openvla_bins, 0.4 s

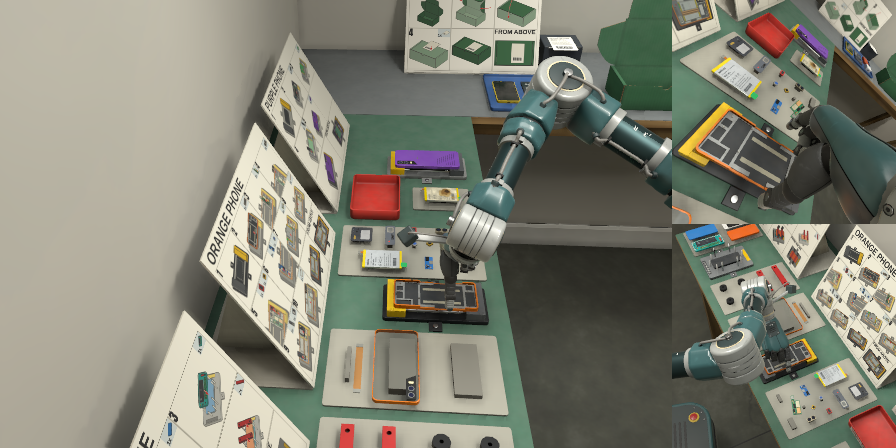R 203 107 1173, 0 80 60, 7 -60 80, 66, tips 15 -8 124, 15 103 125, 6 44 74, -10 40 66, -21 39 60. Base. Camera 833, -2 -81 -59

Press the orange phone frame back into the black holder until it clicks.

134 115 145 128 94 102 97 128 140 128 128 116 128 128 128 128 128 128 128 128 128 128 128 128 128
